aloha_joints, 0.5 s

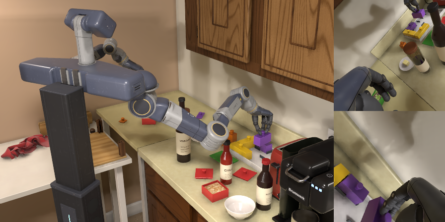R joints 60 63 -66 69 28 -68 24, 592 -514 149, -5 -22 -97, 90 -43 5, 11, tips 14 27 125, 24 51 125, 6 55 125, -10 43 56, -22 42 51. L joints 46 88 -65 106 87 -79 12, 461 95 325, -1 1 -100, -68 74 1, 22, tips 15 -28 125, 24 -66 125, 7 -65 126, -10 -40 66, -22 -39 60. Torso joints 723. Base. Camera -1030 -1031 971, 77 50 -39, 52 -85 -5
[0.798, 1.539, -1.136, 1.845, 1.520, -1.374, 0.214, 0.23, 0.015, -0.028, 0.125, 0.024, -0.066, 0.125, 0.007, -0.065, 0.126, -0.010, -0.040, 0.066, -0.022, -0.039, 0.060, 1.045, 1.101, -1.145, 1.197, 0.494, -1.195, 0.415, 0.11, 0.014, 0.027, 0.125, 0.024, 0.051, 0.125, 0.006, 0.055, 0.125, -0.010, 0.043, 0.056, -0.022, 0.042, 0.051, 0.723, 0.000, 0.000, 0.000]

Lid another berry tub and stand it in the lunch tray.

[0.798, 1.541, -1.133, 1.845, 1.523, -1.377, 0.215, 0.23, 0.014, -0.028, 0.125, 0.024, -0.065, 0.125, 0.007, -0.065, 0.126, -0.010, -0.041, 0.065, -0.021, -0.039, 0.060, 0.965, 1.145, -1.110, 0.894, 0.481, -1.053, 0.421, 0.00, 0.016, 0.040, 0.122, 0.022, 0.044, 0.122, 0.006, 0.050, 0.122, -0.011, 0.042, 0.056, -0.021, 0.042, 0.051, 0.722, 0.000, 0.000, 0.000]
